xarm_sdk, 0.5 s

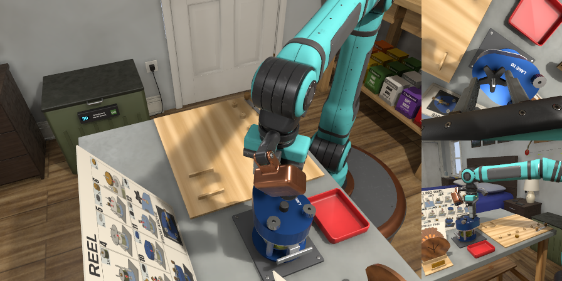R 507 331 1005, 0 0 -100, -72 69 0, 47. Camera 750 708 1510, -22 -71 -66, -94 33 -4
arm.set_servo_cartesian([506.9, 331.3, 1004.6, 179.8, 0.2, -134.0])
arm.set_gripper_position(361)

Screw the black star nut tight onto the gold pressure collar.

arm.set_servo_cartesian([503.3, 330.9, 1005.1, 179.9, 0.1, -207.2])
arm.set_gripper_position(291)
